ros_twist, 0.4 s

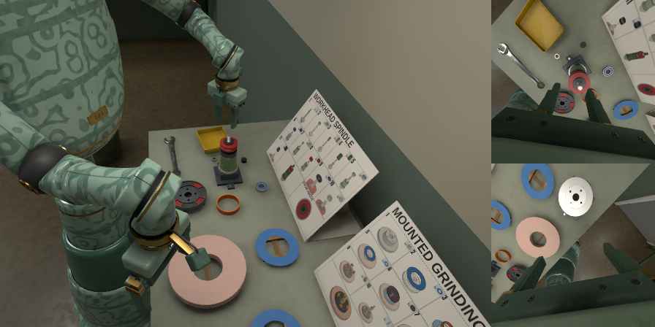R 468 -239 278, 0 0 -100, 0 -100 0, 110. L 328 307 224, -1 1 -100, 98 -22 -1, 48. Base. Camera 684 -469 811, -25 70 -67, 92 39 6

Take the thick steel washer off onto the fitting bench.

right_twist: {linear: {x: 0.000, y: 0.000, z: 0.000}, angular: {x: 0.00, y: 0.00, z: 0.00}}
right_gripper: {position: 0.110}
left_twist: {linear: {x: 0.036, y: -0.024, z: -0.112}, angular: {x: -0.01, y: 0.01, z: -0.69}}
left_gripper: {position: 0.048}
cmd_vel: {linear: {x: 0.000, y: 0.000}, angular: {z: 0.000}}
